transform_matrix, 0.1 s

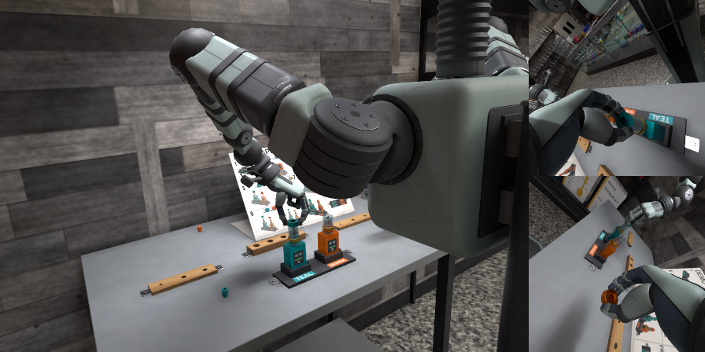R 414 -245 135, 1 0 -100, 26 96 0, 21, tips 13 21 104, 20 55 105, 6 56 105, -8 36 47. L 406 61 143, -3 0 -100, 56 83 -2, 21, tips 13 -22 105, 20 -56 105, 6 -54 105, -8 -36 47. Base. Camera -240 497 451, 85 -48 -24, -50 -86 -7
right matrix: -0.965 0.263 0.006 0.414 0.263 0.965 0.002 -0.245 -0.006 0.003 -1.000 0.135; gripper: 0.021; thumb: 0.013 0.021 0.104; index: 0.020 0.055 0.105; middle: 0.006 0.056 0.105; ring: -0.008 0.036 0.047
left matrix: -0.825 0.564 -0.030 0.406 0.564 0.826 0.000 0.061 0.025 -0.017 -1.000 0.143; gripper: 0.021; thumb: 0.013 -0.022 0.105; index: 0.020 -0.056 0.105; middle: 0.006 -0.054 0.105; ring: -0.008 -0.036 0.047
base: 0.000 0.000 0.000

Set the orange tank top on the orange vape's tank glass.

right matrix: -0.958 0.288 0.005 0.412 0.288 0.958 0.002 -0.211 -0.004 0.004 -1.000 0.141; gripper: 0.007; thumb: 0.013 0.033 0.101; index: 0.019 0.050 0.103; middle: 0.005 0.050 0.103
left matrix: -0.825 0.564 -0.029 0.407 0.564 0.826 0.000 0.061 0.024 -0.017 -1.000 0.143; gripper: 0.020; thumb: 0.013 -0.021 0.105; index: 0.020 -0.057 0.105; middle: 0.006 -0.055 0.105; ring: -0.008 -0.035 0.047
